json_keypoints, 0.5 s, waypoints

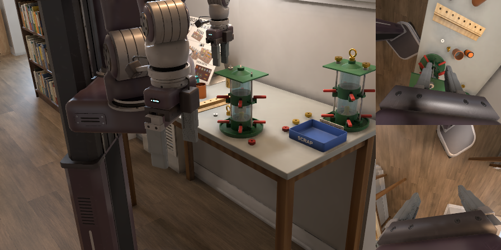R 189 -394 331, 0 0 -100, 34 94 1, 94. L 182 452 236, 0 -1 -100, 60 80 0, 33. Base. Camera 345 -1055 686, -18 89 -42, 98 17 -6
{"right": {"points": [188.9, -394.0, 450.5, 169.9, -447.0, 330.2, 209.1, -340.0, 330.8]}, "left": {"points": [182.0, 452.5, 355.5, 198.1, 473.3, 235.4, 166.2, 430.6, 235.6]}, "base": [0.0, 0.0, 0.000]}

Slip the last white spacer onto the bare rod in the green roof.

{"right": {"points": [189.2, -393.0, 451.1, 170.0, -446.3, 330.9, 209.2, -339.2, 331.3]}, "left": {"points": [151.9, 491.5, 168.7, 156.8, 517.2, 48.6, 146.4, 464.8, 48.8]}}
